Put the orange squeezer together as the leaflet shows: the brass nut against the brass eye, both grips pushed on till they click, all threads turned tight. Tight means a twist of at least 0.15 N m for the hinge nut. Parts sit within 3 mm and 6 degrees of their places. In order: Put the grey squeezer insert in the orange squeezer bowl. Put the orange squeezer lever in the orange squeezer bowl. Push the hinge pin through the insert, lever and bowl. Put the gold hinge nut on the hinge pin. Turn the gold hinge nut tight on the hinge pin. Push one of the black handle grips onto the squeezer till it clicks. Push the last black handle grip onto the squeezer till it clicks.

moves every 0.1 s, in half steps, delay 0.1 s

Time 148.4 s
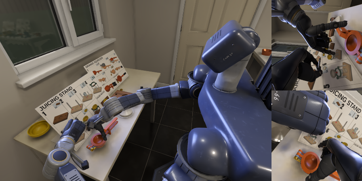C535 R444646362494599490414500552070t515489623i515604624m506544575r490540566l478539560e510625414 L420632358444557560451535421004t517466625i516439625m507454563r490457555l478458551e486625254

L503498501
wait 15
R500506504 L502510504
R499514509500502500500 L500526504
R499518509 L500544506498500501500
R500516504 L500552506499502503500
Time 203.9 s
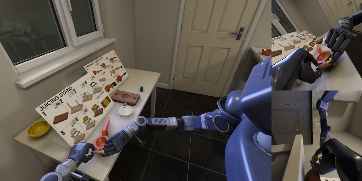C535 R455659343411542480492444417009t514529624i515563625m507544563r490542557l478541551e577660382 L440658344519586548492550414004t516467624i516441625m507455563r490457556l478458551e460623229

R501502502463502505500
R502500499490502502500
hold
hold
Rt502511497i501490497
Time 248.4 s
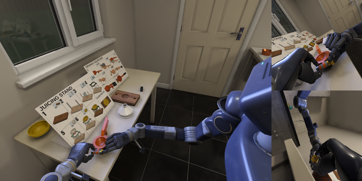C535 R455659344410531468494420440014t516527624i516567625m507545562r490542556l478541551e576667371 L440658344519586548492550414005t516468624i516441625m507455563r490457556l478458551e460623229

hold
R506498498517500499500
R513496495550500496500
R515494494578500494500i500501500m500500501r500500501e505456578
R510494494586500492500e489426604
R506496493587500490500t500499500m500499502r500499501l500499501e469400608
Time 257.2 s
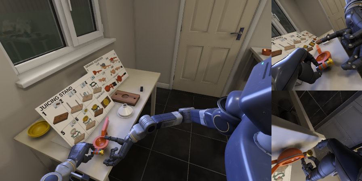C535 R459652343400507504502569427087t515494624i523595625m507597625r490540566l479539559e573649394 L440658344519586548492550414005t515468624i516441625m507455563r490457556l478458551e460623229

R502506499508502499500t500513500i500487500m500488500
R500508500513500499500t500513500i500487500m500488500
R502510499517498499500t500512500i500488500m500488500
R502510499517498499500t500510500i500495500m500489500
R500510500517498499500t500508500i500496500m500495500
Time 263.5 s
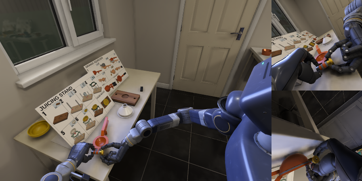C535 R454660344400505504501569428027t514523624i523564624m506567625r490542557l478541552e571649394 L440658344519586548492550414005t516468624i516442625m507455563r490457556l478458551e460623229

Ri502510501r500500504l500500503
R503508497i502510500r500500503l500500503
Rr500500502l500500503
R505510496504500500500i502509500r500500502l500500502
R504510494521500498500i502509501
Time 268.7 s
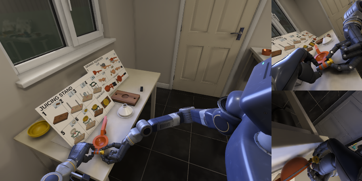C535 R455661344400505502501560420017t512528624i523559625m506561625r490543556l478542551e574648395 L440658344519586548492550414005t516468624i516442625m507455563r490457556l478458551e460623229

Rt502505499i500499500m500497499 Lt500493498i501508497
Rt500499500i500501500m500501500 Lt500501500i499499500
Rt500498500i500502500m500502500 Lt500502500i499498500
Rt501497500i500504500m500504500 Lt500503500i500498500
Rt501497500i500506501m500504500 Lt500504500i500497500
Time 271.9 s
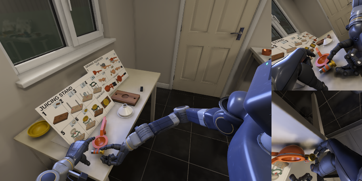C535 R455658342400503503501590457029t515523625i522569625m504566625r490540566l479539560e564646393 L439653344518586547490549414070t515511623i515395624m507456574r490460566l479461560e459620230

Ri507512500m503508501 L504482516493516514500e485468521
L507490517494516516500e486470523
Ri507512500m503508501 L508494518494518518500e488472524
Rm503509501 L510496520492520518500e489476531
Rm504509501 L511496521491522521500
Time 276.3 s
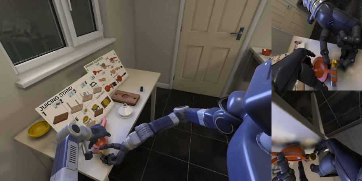C535 R454658342400503504501590456032t515523625i524570625m506570625r490540566l479539560e564646394 L447658359481595524422500438070t515511623i515395624m507456574r490460566l479461560e452602260

Ri501504501 L501514502
hold
Rm508515500
Ri500502500
hold
Rm508516500
L497502503
Ri500501500m508516499
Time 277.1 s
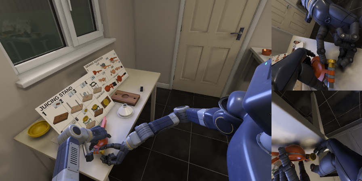C535 R454658342400503504501590456033t515523625i524572626m506570625r490540566l479539560e565646394 L447660359481595524422500437070t515511623i515395624m507456574r490460566l479461560e452604260

hold
L499502503
Rm509517500
hold
Lt500493501i500509502
Ri499500500m509517500 Lt500485501i500517502
Lt500486501
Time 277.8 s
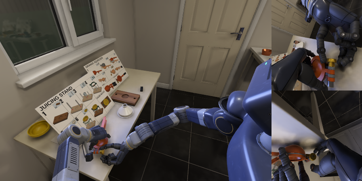C535 R454658342400503504501589455033t515523625i524572626m506570625r490540566l479539560e565646394 L446661359481595524422500437063t515507624i515401625m507456574r490460566l479461560e452604260

Lt500498500i500501500
Lt500488502i501511502m500500498r500500498l500500498
Ri501499500m509517499 Lt501475501i502525501m500500497r500500497
Lt501467500i502533499m500500497l500500497
Rm510518499 Lm500500497r500500497
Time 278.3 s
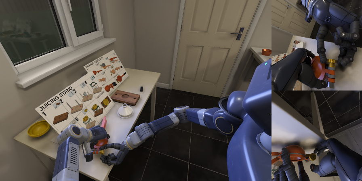C535 R454658342400503504501589455032t515523625i524571626m506570625r490540566l479539560e565646394 L446661359481595524422500437052t516499625i516408626m507456572r490460564l479461557e452604260

Lt501467498i502533497m500500497r500500497l501499498
Lm500500497r500500497l501499498
Lm500500497r500500497l500499498
Rm510519500
Lt501466498i501531498m500500497r500499497l500500498
R502538525516496498500
R502540530517492495500m510519499 Lt502466498m500500497l500499498
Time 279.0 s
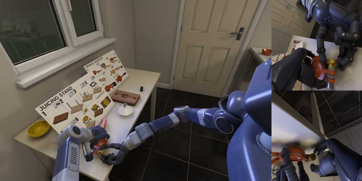C535 R454658342400503504501589455033t515523625i524571625m506570625r490540566l479539560e565646394 L446661359481595524422500437052t515500625i516410626m507456566r490459559l479459554e452604260

R502542536518490492500 Lr499499499
R502544536518490492500
Lm500499499r499499499l500500499
R505542528
Rm511520499
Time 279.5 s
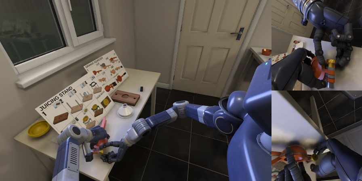C535 R454658344400508496509590457032t515523625i524571625m506570625r490540566l479539560e563639398 L446661359481595524422500437052t515499625i515409626m507456563r490458557l478458552e452604260

hold
Rt500505500i500495500m505506501
R507546527520498502500t500506500m501498501
R506548530523498503500i500494500m501496500
Rt500505500i500495500
Rt501508498i501500499m502500499
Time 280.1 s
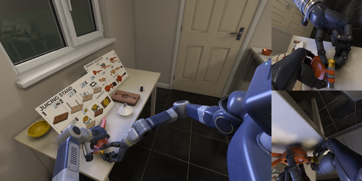C535 R455660344400508496509591460019t515526625i523562625m504559625r490540566l479539560e564640398 L446661359481595524422500437052t516499625i515409626m507455563r490458556l478459551e452604260

Rt502520494i500495498m502497498r500500498l500500498
R500536526t503530489i499492496m502493495r500500497
Rt503527491i500494497m502495496r500500497l501500497
Rt503524492i500495498m502496497r500500497
Rt502522493i500496498m502497497r500500497l501500497
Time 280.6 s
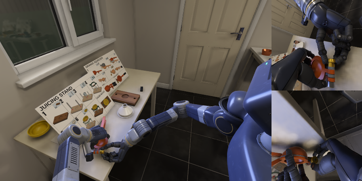C535 R455660344400508496509592462016t515526625i523558624m504556624r490540563l479539556e564639398 L447661359481595524422500437052t516499625i515409626m507455563r490458556l478459551e452604260

Rt502520494i500497498m502498498r500500497
R500536526507502501500t502518495i500498498m502499498r500500497l500500498
R499536524496502502500i500498499m502500499r500501497l500500498
R499536524486502502500t502518495i500499499l500501498
R500534522490500502500r500501498
R500534520t504518496l500501499
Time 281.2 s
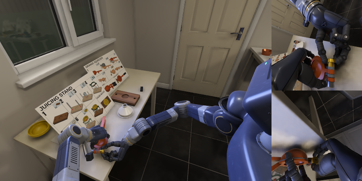C535 R455661345400508495509588453017t512525624i522557624m505558625r491540558l479540553e566640398 L446661360481595524422500437052t516499625i514409626m507455563r490458556l478459551e452604260

hold
R501534517505502502500r499501499l500501499
Lt500468498r500499499
R501534517503502503500
R501534517492502501500t504518496r500502499l500501499
R500534515481502501500t504517496
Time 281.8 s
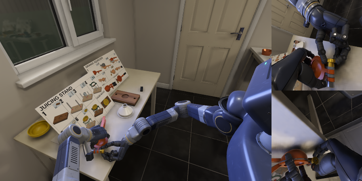C535 R455661346400508495509587451017t512525625i522557624m505558625r490541557l478541551e567640399 L446661360481595524422500437052t516499625i514409626m507455563r490457556l478459551e452604260

R499532513486500504500
hold
R499528509t503515496i501504501
hold
R499528509503502503500
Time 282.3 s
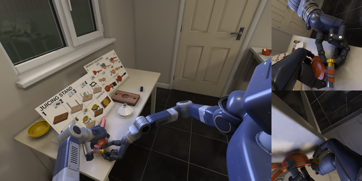C535 R455661347400508494510580441015t513527624i521554623m505560625r490543556l478542551e569641399 L446661360481595524422500437052t516499625i514409626m507455563r490457556l478459551e452604260

R499528509490502502500
R499528509479500502500
R500526506486500504500
hold
hold
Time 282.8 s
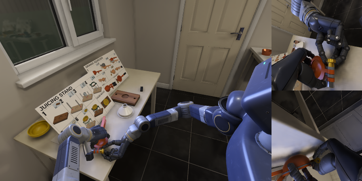C535 R455662347400507493510573432011t514530624i521551622m506562626r490543556l478542551e571642399 L446661360481595524422500437052t515499625i514409626m507455563r490457556l478459551e452604260

Rt502509498i501505501m500495498
Rt501503499i500502500m500498499
Rt500499500i500501500m500501500
Rt500498500i500504501m500502500
Rt500497500i500506502m500504500
Rt501496500i501508502m500506500
Rt502492500i502516503m501512499r500498504l500498504
R500522500t503490501i502519503m501513499r500499504l500499503
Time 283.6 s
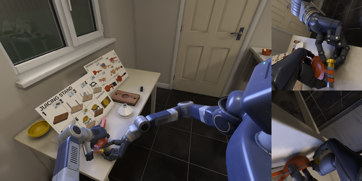C535 R455662348401508493510573432012t513528623i520549621m505562626r490543556l478542551e571642399 L446661360481595524422500437052t515499625i514409626m507455563r490457556l478459551e452604260

Rt503491501i503524504m502513499r500498507l501498505
Rt502496501i504529503m502511499r500499504l500499502
Rt500503500i505529502r500500503l500500502
Ri506528501m502507500r500500502l500500502
Ri506527500m502505500r500500502
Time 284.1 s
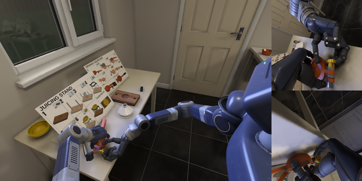C535 R454660349400507494509573432034t516519625i521563624m506573624r490541563l478540556e571641399 L447661360481595524422500437052t515499625i515409626m507455563r490457556l478459551e452604260

Rt500502500i507527500m502503501r500500502
Ri508526499m502501501r500500502l500500502
Ri508526499m502500501
R507540491507500501500i508526498m501498500
R507540491524500501500m500497500l501499501
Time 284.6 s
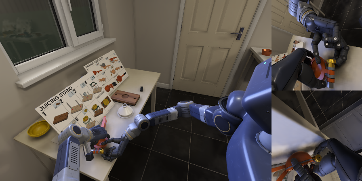C535 R454660349400507494509573432034t515523624i523568625m508576625r490541566l478540559e571641400 L447661360481595524422500437052t515499625i515409626m507455563r490457556l478459551e452604260

R507542491544500501500i508525498m500497500
R507544495555500501500m500497500
R507546501553500502500
R506548510536502502500i509524499m501502500
R507550517518504501500m501505500
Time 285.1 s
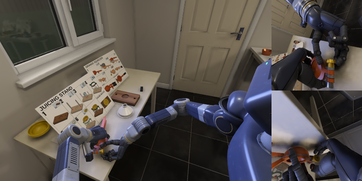C535 R454659345400508494510591459030t515523624i523570625m506567625r490541566l479539560e564636400 L446661359481595524422500437052t515499625i515409626m507455563r490457556l478459551e452604260

Rm502507500
Rm502508501
Rm502510501
R507550521500502500500m503511501
R507548521493500499500i508520497m503511500
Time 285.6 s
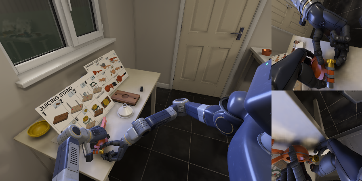C535 R454659345400509495510592462031t515523624i524572626m506566625r490541566l479539560e563636399 L446661359481595524422500437052t515499625i515409626m507455563r490457556l478459551e452604260

R508548520488498496500m503512500
R510546518485496495500i508520498
R511544515485496495500m502510500
R512542512488496498500
R513540510496498500500
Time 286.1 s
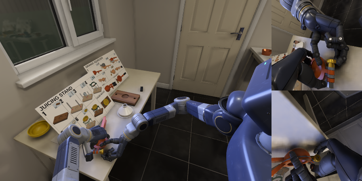C535 R453659347401512492515582445034t515523624i524572625m507573625r490541566l479539560e565635401 L446661359481595524422500437052t515499625i515409626m507455563r490457556l478459551e452604260

Rm501505501
Rm500504501
Ri508519499m500502501
R515538505m500501500
R519534505i508518499m499500500
R528530504506498500500m499499500
R538524504i507516498m499498500
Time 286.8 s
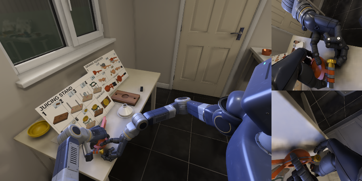C535 R454659347401511491514581443036t515523624i524573626m507576626r490541566l479539560e566636401 L446661359481595524422500437052t515499625i515409626m507455563r490457556l478459551e452604260

R542520502m500496500
R543520495507500501500i506516498
R546520485510502502500i505515499m500497500 L502500499
R540524470512504502500 L506500493500502500500
R528524464515508505500i504514500 L512500486500504500500t502467498
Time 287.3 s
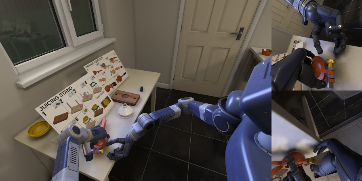C535 R462659347401511492514583446034t515523624i526573625m507571626r490541566l479539560e573637402 L446661360481595524422500437052t515499625i515409626m507455563r490457556l478459551e452604260

R524524460515508505500 L516500480500504500500
R518520466510508504500 L517500478500504500500
R509514481 L517500478
Ri503517501 L518500480500504500500e499496483
R499510498500500500500 L516500480e499492483
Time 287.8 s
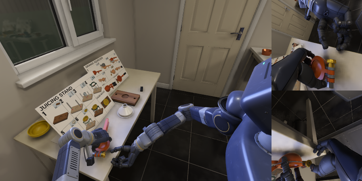C535 R467661339400508499507589455033t515523624i526571624m506571626r490541566l479539560e573645397 L450661355481595524420499440052t515499625i515409626m507455563r490457556l478459551e452605255

Ri502516502 L513500484499502498500
Ri501517502 L507500491
Ri501517502
Ri500517501
R498508496
Ri500516501
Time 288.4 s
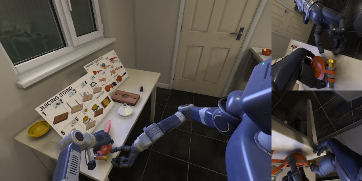C535 R467661340400508499507589455033t515523624i524571626m506571626r490541566l479539560e573645397 L453661352482595524419500442052t515499625i515409626m507455563r490457556l478459551e452603252

Lt503467498
L501500497
L500498496
Ri502515501
hold
Ri502514500
Ri502514500
R495504493497500497500i503514500
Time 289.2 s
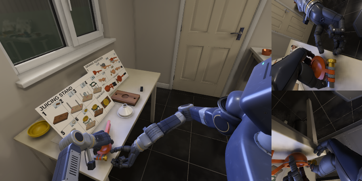C535 R467661339400508499507589455033t515523624i523571626m506571626r490541566l479539560e573646397 L453661351482595524419500442052t516499625i515409626m507455563r490457556l478459551e452603251

R493496488492496492500
R488492486492494492500
R484494487495496493500i502511501
R483496490496498495500i501508501
R481500495i501505501
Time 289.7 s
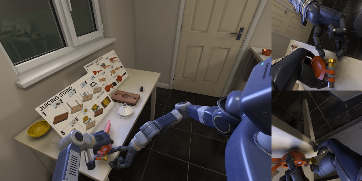C535 R465660337401513496513587452036t515523624i525578626m506571626r490541566l479539560e568642398 L453661351482595524419500442052t516499625i515409626m507455563r490457556l478459551e452603251

R480502500i500503500
R481504501i500501500
R482504503i501500500
Ri501500500
Ri501500500
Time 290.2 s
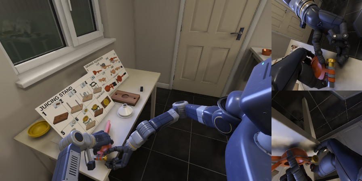C535 R460659336401514495514586451035t515523624i524575626m506571626r490541566l479539560e563640398 L453661351482595524419500442052t517499625i515409626m507455563r490457556l478459551e452603251

Ri501500499
Ri501500499
Rt500508500i500490500m500494500
Rt500511500i500488500
Rt500504500i499492500m500494500
Lt500467498
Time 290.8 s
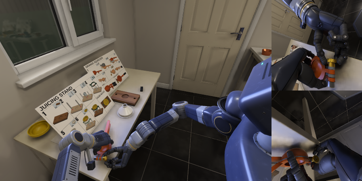C535 R460660337401514496514586451020t515529625i524563626m506565626r490541566l479539560e563640397 L453661351482595524419500442052t517499625i515409626m507455563r490457556l478459551e452603251

Rt501509497i499496498m500495498r500500499l500500499
Rt502520494i499491497m499492496r500500497l500500497
Rt502526491i498488496m499489495l501500497
R504500498t502525491m499489495r500500497
Rt502526490i498488496m500487494r500500497l501501497
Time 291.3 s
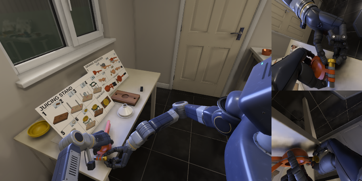C535 R460660337401513496514586451016t516531624i523561625m506564625r490541564l479539557e564640397 L453661351482595524419500442052t516499625i515409626m507455563r490457556l478459551e452603251

Rr500500497
Rt502524491r500500497l500500498
Rt501523492i498490497m500488495r500500497l500500498
Rt501521492i499491497m500489495l500500498
Rt501520493i499492497m499490496r500501497l500501498
Rt501518494m499490496
Rt500517494i498493497m499491496l500501499
Ri498494498r499501499l500501499
hold
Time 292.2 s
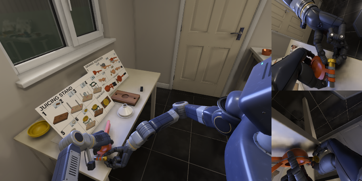C535 R460660337401513496514586451016t516531624i523561625m505564625r490542556l478541551e564641397 L453661351482595524419500441052t517499625i515409626m507455563r490457556l478459551e452603251

Rt501519494i499492498m500490496r499501499
R503500497494500500500t501521493i499491497m500489496r500501499l500501500
R503500497483500501500
R504498498480500500500
Rt501520493i498493497m500490495
Rt502519494i498493498 Lt499467498
hold
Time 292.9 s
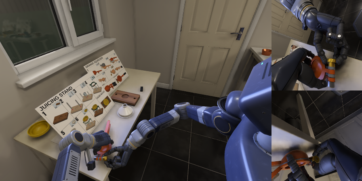C535 R460660337401513495514581443016t514531624i524559625m506564626r490543556l478542551e566642397 L453661351482595524419500442052t517499625i515409626m507455563r490457556l478459551e452603251

hold
R503500497487500501500
R501500497478500500500
R502498499485500500500
Rt503518494i499494498m500490496
R503498497
